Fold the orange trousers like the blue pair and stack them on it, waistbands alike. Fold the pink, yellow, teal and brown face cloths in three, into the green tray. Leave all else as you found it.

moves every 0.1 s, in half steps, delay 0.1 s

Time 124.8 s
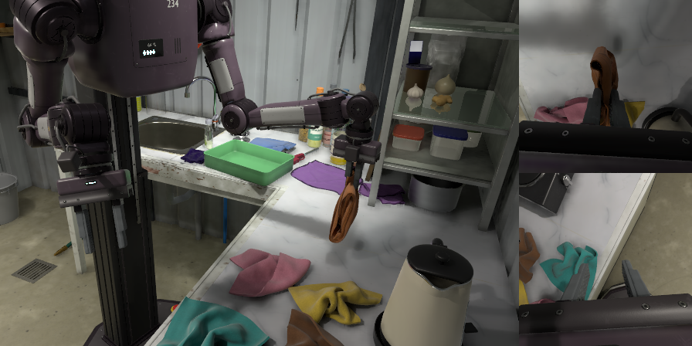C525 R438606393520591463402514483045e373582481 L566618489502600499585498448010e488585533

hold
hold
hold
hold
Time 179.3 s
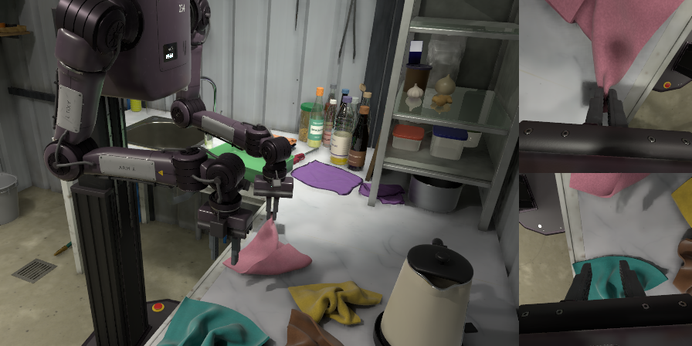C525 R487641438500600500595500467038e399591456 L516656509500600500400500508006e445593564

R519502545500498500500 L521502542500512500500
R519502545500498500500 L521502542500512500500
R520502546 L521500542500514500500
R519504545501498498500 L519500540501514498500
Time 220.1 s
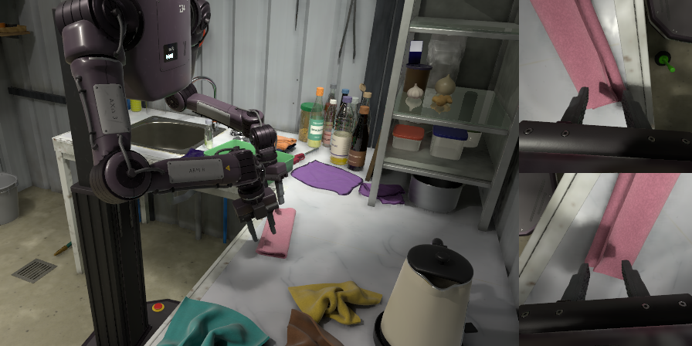C525 R510656485527596509588472538044e439583418 L519657534521596482431528567046e436587589

R502498494499464504500 L505498504502538501500
R501498496499464502500 L505500506502536501500
R501498496499462502500 L504498508502536501500e532504494
R502498494499462502500 L502498507502536501500e532504494
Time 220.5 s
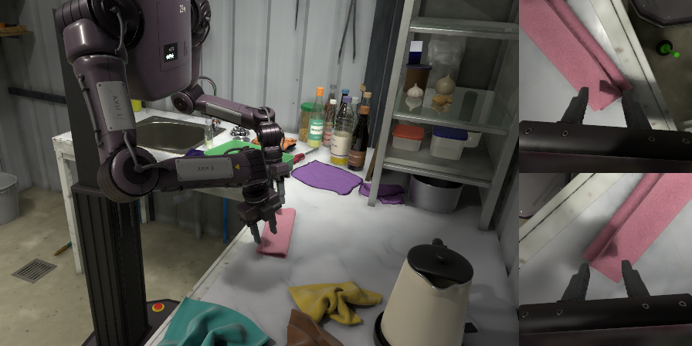C525 R511657484521597515574474562044e443580417 L521657535514597478453526584046e443588589

R501498493499464502500 L504498505502536501500
R501498493499464502500 L504498505502536501500
R502498494499464502500 L504498505503536502500
R502498494499464502500 L504498508503536502500
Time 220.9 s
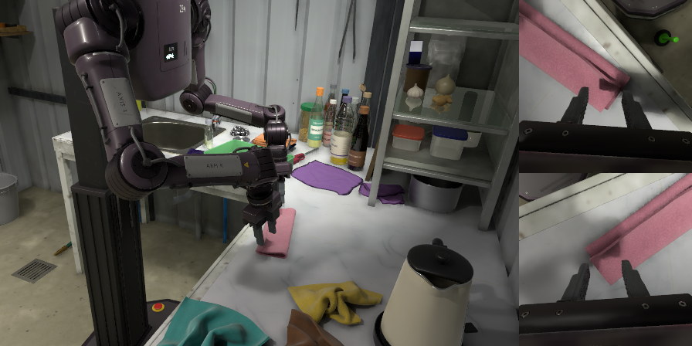C525 R512656482515597519554476581044e448577416 L522657536507597477478524594046e451588590

R501498493498464503500 L504498508502538501500
R501498493498464503500 L504498505502538501500e553484520
R501498493500464503500 L504498505502536501500e561474532
R503500492500466503500 L504500508502532501500e560472531
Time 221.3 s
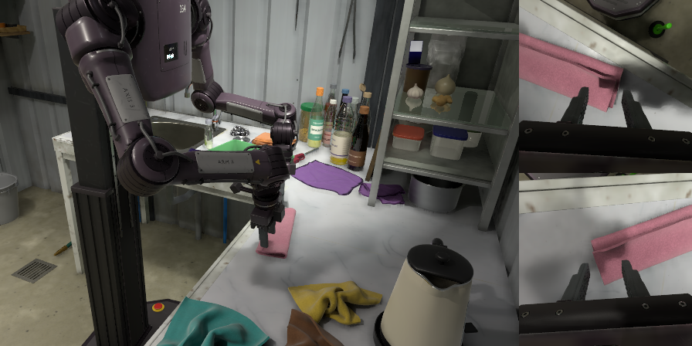C525 R513656481508598521530478593044e453574416 L523656538499597477506523597046e462584595

R508514493499480502500 L509514505502520501500e545480517
R509526495 L513526500e528492499
R507518498 L507518498
R501504498501500498500
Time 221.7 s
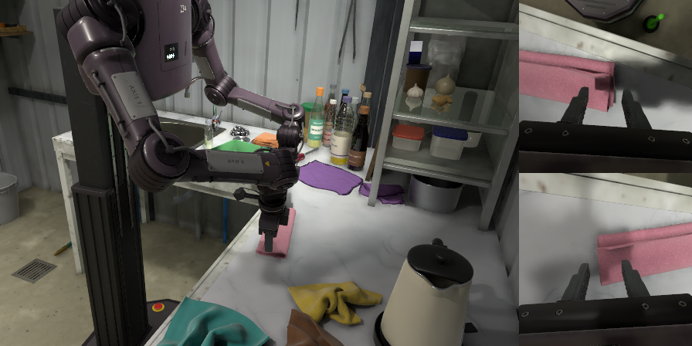C525 R515660480503598521518479596044e456574418 L526660539496598479517522596046e468582597

hold
R497498498
R498500499 L498500499
R501508498 L501508498
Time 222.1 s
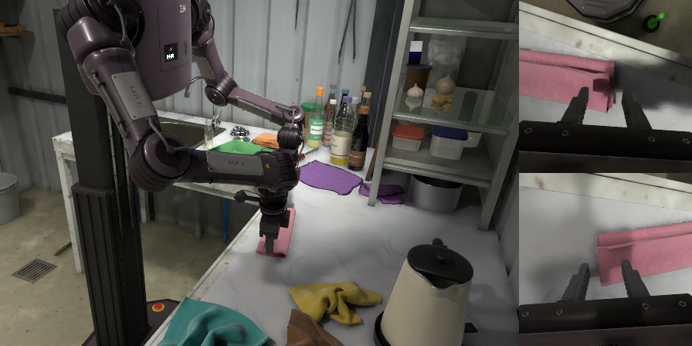C525 R515660480504598522518478596044e456574418 L525660539496598479517522596046e468582597

R503518500 L502516497
R504522501 L501520498
R502520501 L501520498
R499520502 L500522500
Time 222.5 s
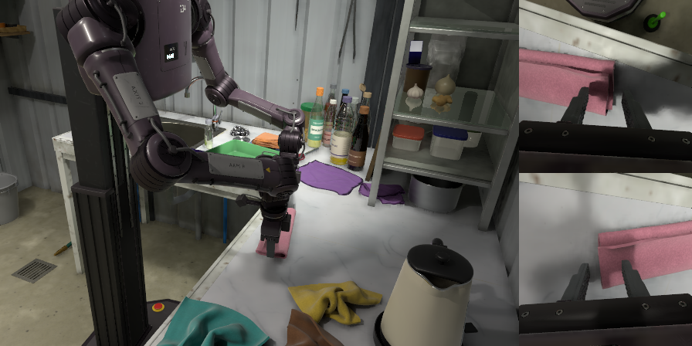C525 R516664480504598522518478596044e457575420 L526664538496598479517522596046e469582596

R497520500 L498518499
R498512499 L497510500
hold
hold
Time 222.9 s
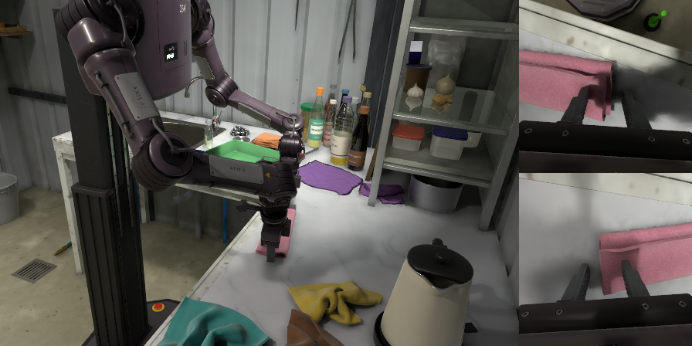C525 R516667480504598522518478596044e457575421 L527667538496598478517522596046e469583595

R498502499500500500497 L498504499500500500497
hold
R499502502 L497502498
hold
hold
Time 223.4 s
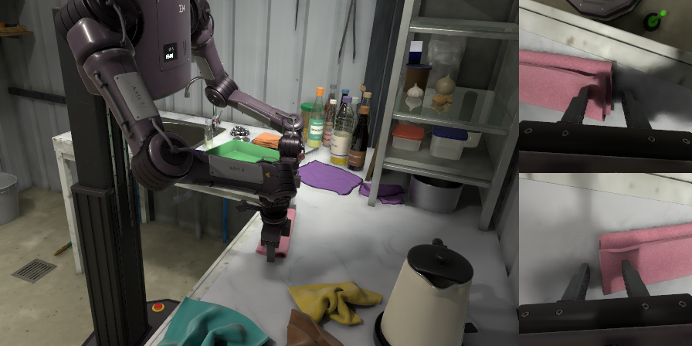C525 R516667480504598521518478596041e457575421 L527667538496598479517521596045e469583595

R497502500500500500497 L498502499500500500497
hold
R498500499500500500497 L497502500500500500497
hold
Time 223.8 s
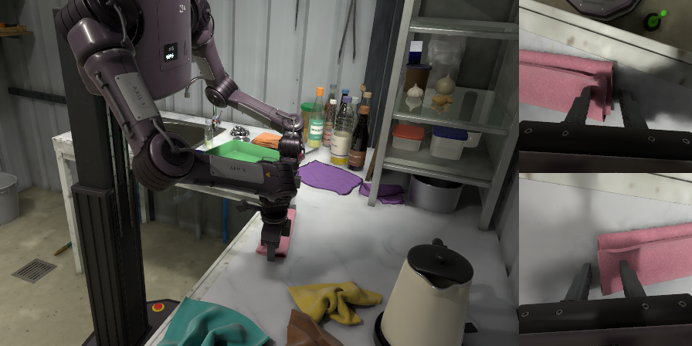C525 R516667480504598521518479596035e457575421 L527667538496598479517522596037e469583595

R498500499500500500497 L497500500500500500497
hold
R497500498500500500497 L497500500500500500497
hold
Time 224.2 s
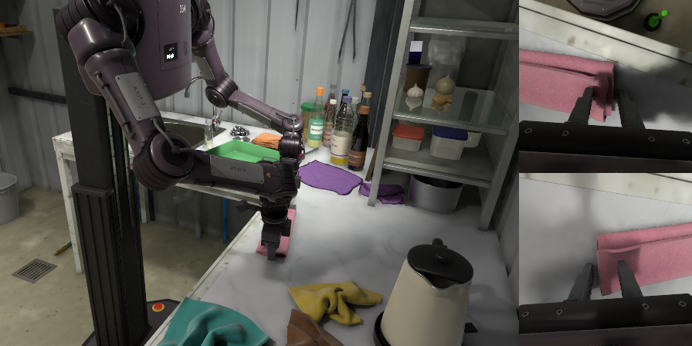C525 R516667480504598522518478596030e457575421 L527667538496598478517522596032e469583595

R497500498500500500497 L498500503500500500497
hold
R497502498498500499497 L498500503503500500497
hold
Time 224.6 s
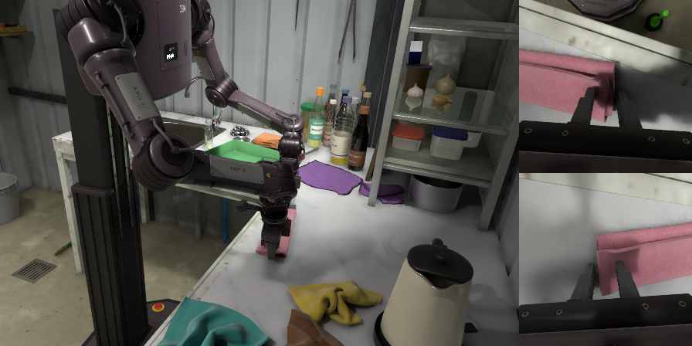C525 R516667480504597522518478596025e457575421 L526667538496597478517523596027e469583595

R497500498500500500497 L498500503501500498497
hold
R497502498499500502497 L499502504502500501497
hold
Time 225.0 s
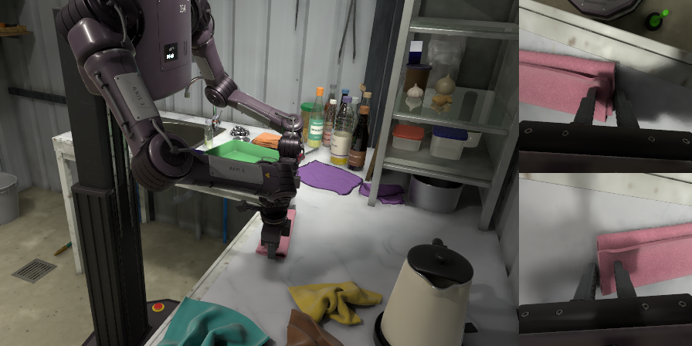C525 R516667480504597522518477596020e457575421 L526667538496597478517523596023e469583595

R498502496498500499497 L499500502503500500497
hold
R498502496497500500497 L498502503501500498497
R498502496499500502500
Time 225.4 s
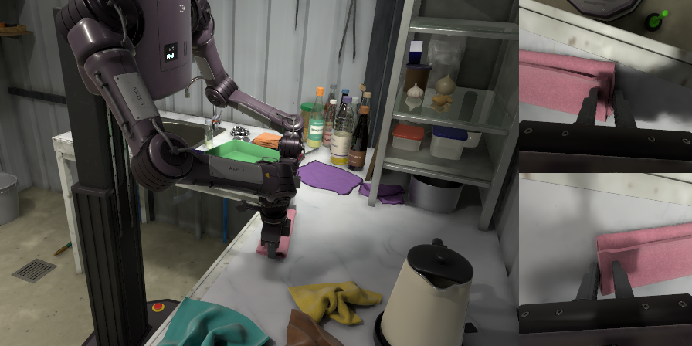C525 R516667480504597522517478596017e457575421 L526667538496597478517522596019e469583595

R498502496499500502497 L499502504502500501497
hold
R498502496498500499497 L498502503503500500497
hold
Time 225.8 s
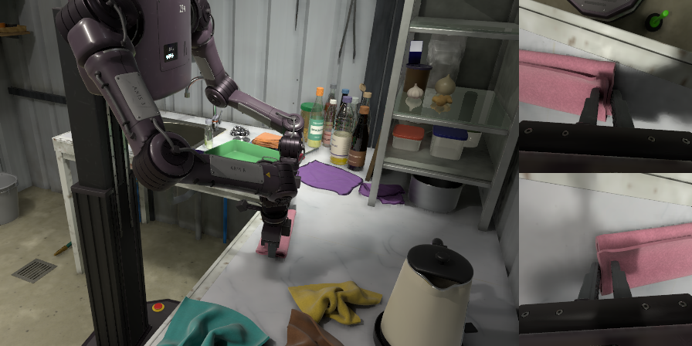C525 R516667481504597522517478596014e457575421 L527667538496597478517523596014e469583595

L498502503503500500497
hold
L498502503501500498497
hold
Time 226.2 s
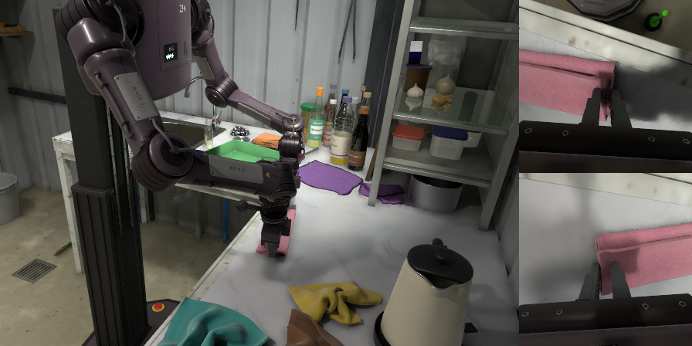C525 R516667481504597522517478596014e457575421 L526667537496597478517522596010e469583595

L499502504502500501497
hold
R497502498500500500500 L499502502
R498502499502500501500 L497502500
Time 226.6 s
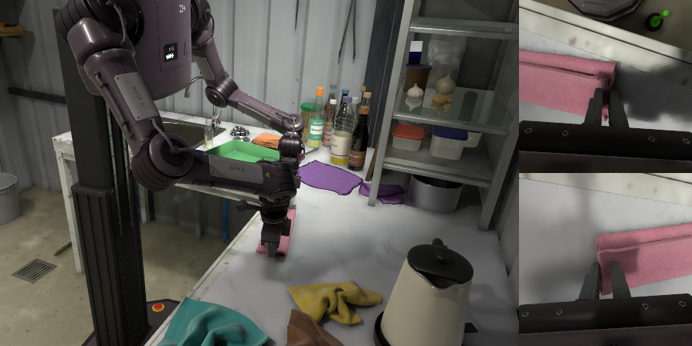C525 R516667481504597522517477596014e457575421 L526667537496597478517523596008e469583595

R498502499503500500497 L497502500500500500500
R499502502504500498500 L498502499497500500500
R499502502504500498500 L497502498496500499500
R499502502506500499500 L497502498494500501500
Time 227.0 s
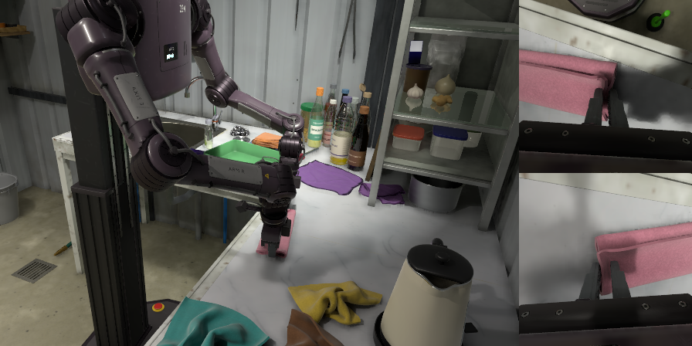C525 R516667481505597525517475595013e456575420 L526667537496597476517524595007e468583595

R498502503506500499500 L497502498494500501500
R498502503506500499497 L498502496494500501500
R498502503508500499500 L496502495493500502500
R498504503508500499497 L496502495493500502500
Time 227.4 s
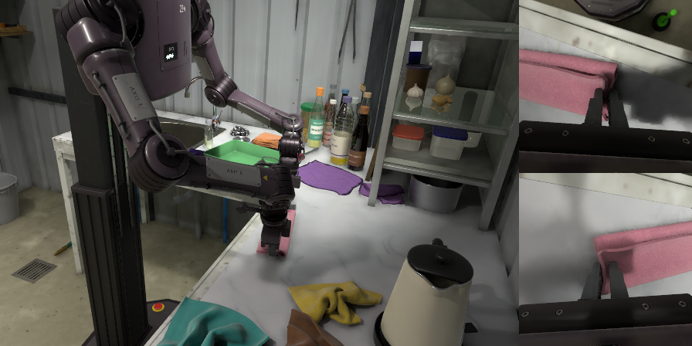C525 R516667482505595529517470594010e455575419 L526667537495596471517529594007e468583596

R499502504510500497500 L496502495492500501500
R500504503510500497500 L496502495489500501500
R498504503510500497500 L496502495488500503500
R498502503508500499500 L496502495490500503500
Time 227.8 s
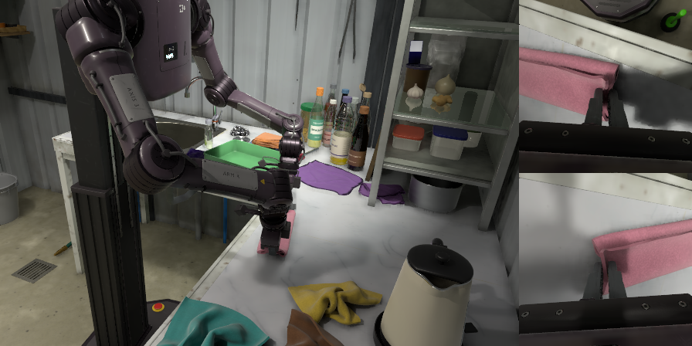C525 R516667482507593536516463592007e453576418 L526667536494593464517536592007e468582596

R499502504 L498500493
R499502504
R499502504 L496500495
R498500506 L496500495
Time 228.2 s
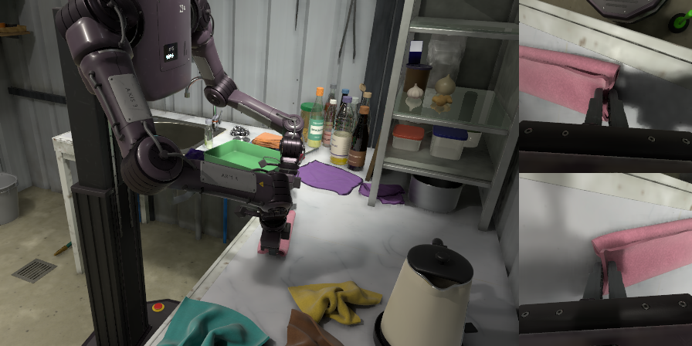C525 R517667483507592539517461591007e453576418 L526667535493592462516539591007e468582596

R498500506 L496500495
L496498495
hold
hold
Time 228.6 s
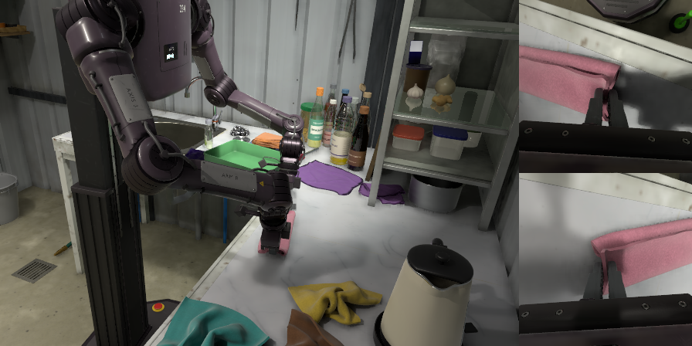C525 R517667483507592538516461591007e453576418 L526667535493592462516539591007e468583596

hold
R499494502498500499500 L500494497
R500488503497500500500 L500488497503500500500
R500484503497500500500 L501484498e499502494
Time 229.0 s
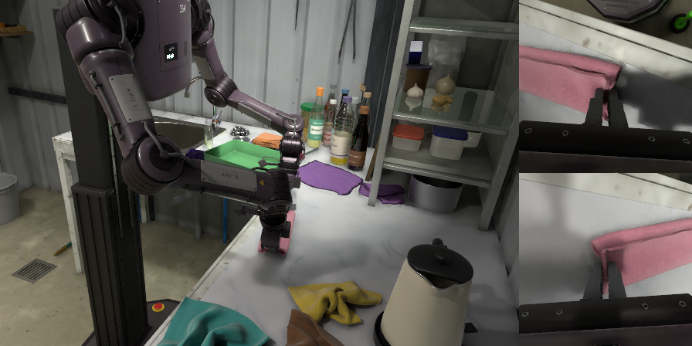C525 R517666483507593537517462591007e453576418 L526666534493592462516538591006e468583596

R500482503497500500500 L498482499503500500500
R500482500 L497482498503500500500
R501480498497500500500 L501482496504500498500
R508472486494500501500 L511472486507502498500
